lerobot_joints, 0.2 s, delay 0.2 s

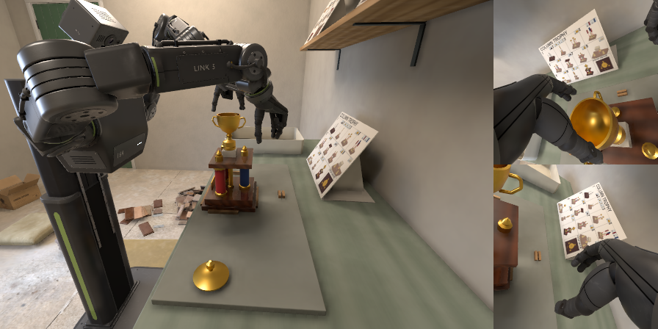R joints 119 40 -106 84 117 -58 -9, 585 -130 287, 0 1 -100, 64 77 1, 53, tips 13 6 105, 20 72 106, 6 72 105, -8 34 55, -18 33 50. L joints 154 8 -124 101 115 -77 102, 461 21 340, 0 0 -100, -86 -50 0, 81, tips 13 9 103, 20 -89 104, 5 -88 106, -8 -33 54, -18 -32 49. Torso joints 672. Base. Camera 567 -709 440, -6 93 -37, 100 6 0
{"right_j1.pos": 118.8, "right_j2.pos": 39.9, "right_j3.pos": -106.1, "right_j4.pos": 84.1, "right_j5.pos": 117.1, "right_j6.pos": -58.3, "right_j7.pos": -9.4, "right_grip.pos": 66, "right_thumb_x.pos": 12.6, "right_thumb_y.pos": 6.1, "right_thumb_z.pos": 104.7, "right_index_x.pos": 19.6, "right_index_y.pos": 72.3, "right_index_z.pos": 105.6, "right_middle_x.pos": 5.6, "right_middle_y.pos": 71.8, "right_middle_z.pos": 105.5, "right_ring_x.pos": -8.3, "right_ring_y.pos": 33.8, "right_ring_z.pos": 55.5, "right_little_x.pos": -18.0, "right_little_y.pos": 33.1, "right_little_z.pos": 49.6, "left_j1.pos": 154.3, "left_j2.pos": 7.7, "left_j3.pos": -123.8, "left_j4.pos": 100.9, "left_j5.pos": 114.8, "left_j6.pos": -76.5, "left_j7.pos": 102.1, "left_grip.pos": 100, "left_thumb_x.pos": 13.0, "left_thumb_y.pos": 9.1, "left_thumb_z.pos": 103.4, "left_index_x.pos": 20.0, "left_index_y.pos": -89.1, "left_index_z.pos": 104.3, "left_middle_x.pos": 5.1, "left_middle_y.pos": -87.8, "left_middle_z.pos": 105.8, "left_ring_x.pos": -8.3, "left_ring_y.pos": -32.8, "left_ring_z.pos": 53.7, "left_little_x.pos": -17.8, "left_little_y.pos": -31.9, "left_little_z.pos": 48.6, "t1.pos": 672.0, "forward.pos": 0.0, "left.pos": 0.0, "turn_left.pos": 0.0}

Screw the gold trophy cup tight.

{"right_j1.pos": 118.8, "right_j2.pos": 39.9, "right_j3.pos": -106.1, "right_j4.pos": 84.0, "right_j5.pos": 117.1, "right_j6.pos": -58.3, "right_j7.pos": -9.5, "right_grip.pos": 66, "right_thumb_x.pos": 12.7, "right_thumb_y.pos": 6.8, "right_thumb_z.pos": 104.7, "right_index_x.pos": 19.6, "right_index_y.pos": 72.1, "right_index_z.pos": 105.6, "right_middle_x.pos": 5.6, "right_middle_y.pos": 71.7, "right_middle_z.pos": 105.4, "right_ring_x.pos": -8.3, "right_ring_y.pos": 33.9, "right_ring_z.pos": 55.4, "right_little_x.pos": -17.4, "right_little_y.pos": 33.2, "right_little_z.pos": 48.9, "left_j1.pos": 153.7, "left_j2.pos": 7.5, "left_j3.pos": -124.2, "left_j4.pos": 101.8, "left_j5.pos": 114.2, "left_j6.pos": -75.6, "left_j7.pos": 103.3, "left_grip.pos": 100, "left_thumb_x.pos": 12.7, "left_thumb_y.pos": 10.1, "left_thumb_z.pos": 103.0, "left_index_x.pos": 20.6, "left_index_y.pos": -89.4, "left_index_z.pos": 104.8, "left_middle_x.pos": 4.8, "left_middle_y.pos": -89.6, "left_middle_z.pos": 105.6, "left_ring_x.pos": -8.3, "left_ring_y.pos": -33.4, "left_ring_z.pos": 55.3, "left_little_x.pos": -17.9, "left_little_y.pos": -32.5, "left_little_z.pos": 49.5, "t1.pos": 672.0, "forward.pos": 0.0, "left.pos": -0.1, "turn_left.pos": 0.0}
